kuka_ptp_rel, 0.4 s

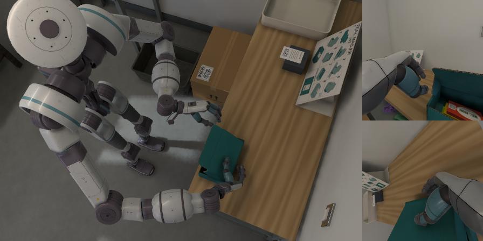R joints 44 31 -46 78 89 -55 62, 702 -27 881, -28 93 -23, 70 3 -72, 79, tips 19 9 153, 30 108 154, 6 108 154. L joints 19 38 -55 129 -43 -86 112, 541 126 954, 71 -11 -69, -57 -66 -49, 24, tips 22 -36 153, 29 -80 155, 6 -81 155. Torso joints 563. Base. Camera 783 -402 2535, -23 28 -93, 91 39 -11

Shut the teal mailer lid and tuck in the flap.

R: PTP_REL {A1 0.01, A2 -0.01, A3 0.03, A4 -0.10, A5 0.08, A6 -0.03, A7 -0.10}
R: GRIP(78.2)
R: SET_thumb({thumb_x 2.0, thumb_y -0.1, thumb_z -0.5})
L: PTP_REL {A1 9.88, A2 5.14, A3 -4.86, A4 6.88, A5 9.43, A6 -3.53, A7 -29.67}
L: GRIP(23.9)
